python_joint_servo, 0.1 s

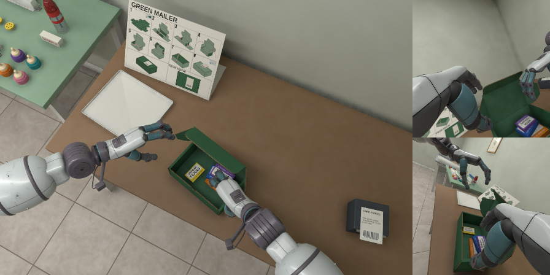R joints 60 51 -73 115 52 -38 21, 595 -49 177, 9 22 -97, 66 71 22, 80, tips 21 7 153, 29 109 155, 6 108 154. L joints 37 63 -47 112 86 -6 -11, 657 189 262, 41 -56 -72, -66 36 -66, 81, tips 22 -7 153, 30 -108 154, 6 -109 154. Torso joints 562. Base. Camera 339 -92 1260, 37 14 -92, 37 -93 0
right.servo_j([1.054, 0.897, -1.280, 2.013, 0.901, -0.667, 0.368])
right.gripper.move(0.080)
right.move_thumb(0.021, 0.007, 0.153)
right.move_index(0.029, 0.109, 0.155)
right.move_middle(0.006, 0.108, 0.154)
left.servo_j([0.647, 1.102, -0.825, 1.950, 1.503, -0.106, -0.191])
left.gripper.move(0.081)
left.move_thumb(0.022, -0.007, 0.153)
left.move_index(0.030, -0.108, 0.154)
left.move_middle(0.006, -0.109, 0.154)
torso.move(0.562)
base.move(0.000, 0.000, 0.000)

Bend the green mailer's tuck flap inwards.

right.servo_j([1.064, 0.922, -1.282, 2.010, 0.958, -0.601, 0.304])
right.gripper.move(0.081)
left.servo_j([0.615, 1.091, -0.771, 1.923, 1.920, -0.154, -0.635])
left.move_middle(0.006, -0.108, 0.154)
torso.move(0.560)
